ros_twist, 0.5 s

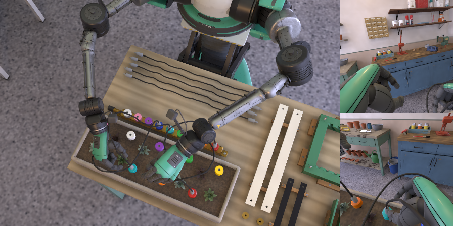R 720 -81 173, -2 59 -80, 100 1 -2, 14, tips 15 26 124, 15 67 125, 7 44 74, -10 40 66, -21 39 60. L 735 36 291, 34 -57 -75, -91 0 -41, 9, tips 15 -30 124, 15 -64 126, 7 -43 74, -10 -40 66, -21 -40 59. Base. Camera 903 270 1413, -31 -20 -93, -40 92 -7

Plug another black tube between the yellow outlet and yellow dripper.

right_twist: {linear: {x: 0.023, y: -0.096, z: 0.127}, angular: {x: 0.00, y: 0.00, z: 0.00}}
right_gripper: {position: 0.014}
right_thumb: {thumb_x: 0.000, thumb_y: 0.000, thumb_z: 0.000}
right_index: {index_x: 0.000, index_y: 0.000, index_z: 0.000}
right_middle: {middle_x: 0.000, middle_y: 0.000, middle_z: 0.000}
right_ring: {ring_x: 0.000, ring_y: 0.000, ring_z: 0.000}
right_little: {little_x: 0.000, little_y: 0.000, little_z: 0.000}
left_twist: {linear: {x: 0.000, y: 0.000, z: 0.000}, angular: {x: 0.00, y: 0.00, z: 0.00}}
left_gripper: {position: 0.008}
left_thumb: {thumb_x: 0.000, thumb_y: 0.000, thumb_z: 0.000}
left_index: {index_x: 0.000, index_y: 0.000, index_z: 0.000}
left_middle: {middle_x: 0.000, middle_y: 0.000, middle_z: 0.000}
left_ring: {ring_x: 0.000, ring_y: 0.000, ring_z: 0.000}
left_little: {little_x: 0.000, little_y: 0.000, little_z: 0.000}
cmd_vel: {linear: {x: 0.000, y: 0.000}, angular: {z: 0.000}}
